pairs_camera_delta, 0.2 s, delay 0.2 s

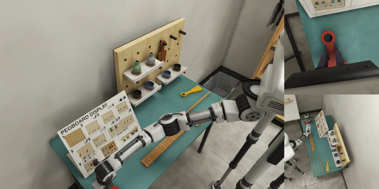R -189 460 1016, -14 63 77, 66 -52 55, 21. Base. Camera 1801, 1 -72 -70

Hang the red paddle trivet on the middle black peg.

position x=+1 y=-68 z=-2 rotation rx=+3.8 ry=-2.4 rz=+3.1 grip=-21 | base forward=+0 left=+0 turn_left=+0.0
